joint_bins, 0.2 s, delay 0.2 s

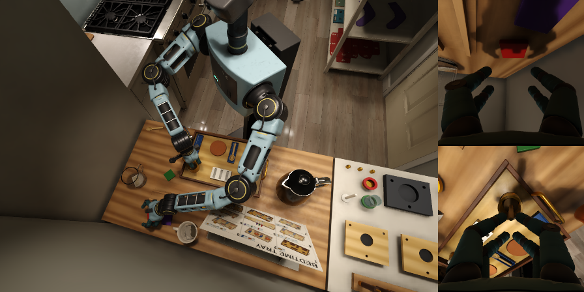R joints 77 -4 -100 82 -101 79 -2, 377 107 108, 0 0 -100, 0 -100 0, 13, tips 19 -14 131, 19 15 131, -19 10 130, -19 -10 130. L joints 60 37 -83 63 -121 24 108, 689 217 69, 68 -25 -69, 34 94 0, 62, tips 19 39 131, 19 -39 131, -19 -38 131, -19 39 131. Torso joints 766. Base. Camera 361 493 1035, -13 -38 -92, -86 50 -9

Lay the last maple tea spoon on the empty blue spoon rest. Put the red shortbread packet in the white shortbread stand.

131 160 128 153 128 127 134 48 128 128 128 128 128 128 128 128 128 128 128 128 131 127 121 125 131 124 130 141 128 128 128 128 128 128 128 128 128 128 128 128 128 128 128 128
